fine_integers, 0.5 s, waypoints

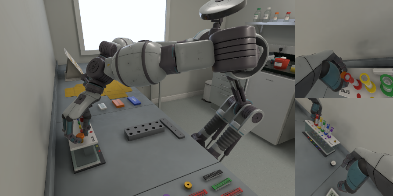R 845 -26 164, -1 0 -100, 82 57 -1, 52, tips 21 22 153, 33 95 155, 9 94 155. L 863 434 149, 1 1 -100, -64 -77 -1, 20, tips 21 -37 153, 33 -79 154, 9 -77 155. Base. Camera 704 1021 544, -15 -90 -40, -99 16 1
84505,-2566,16423,-14461,-27799,66,5204,2100,2188,15329,3346,9451,15512,910,9412,15481,86280,43442,14890,-29435,10691,-56,2017,2097,-3749,15279,3333,-7896,15440,883,-7716,15456,0,0,0

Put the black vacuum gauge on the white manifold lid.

90615,7265,5361,-14375,-27921,36,5221,2116,2213,15331,3342,9403,15509,906,9420,15477,86301,43428,14770,-29449,10704,-32,553,2198,-5406,14784,3229,-7022,15136,832,-6932,15174,-4,3,-1
